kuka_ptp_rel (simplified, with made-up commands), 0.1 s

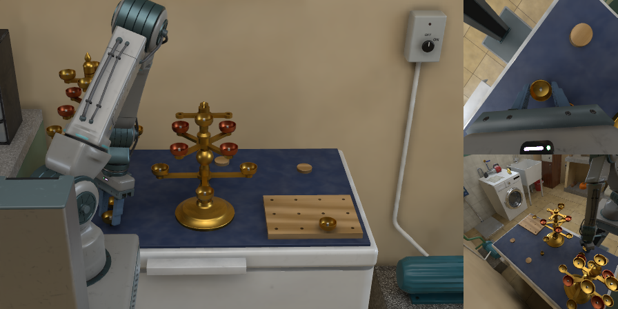R joints 37 40 30 132 -28 25 62, 387 -33 41, -15 15 -98, 72 69 0, 43. Torso joints 606. Base. Camera -1047 -278 1019, 87 -4 -49, -4 -100 1

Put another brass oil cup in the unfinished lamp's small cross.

PTP_REL {A1 0.84, A2 -1.10, A3 1.03, A4 0.23, A5 0.84, A6 0.95, A7 -0.58}
GRIP(33.3)
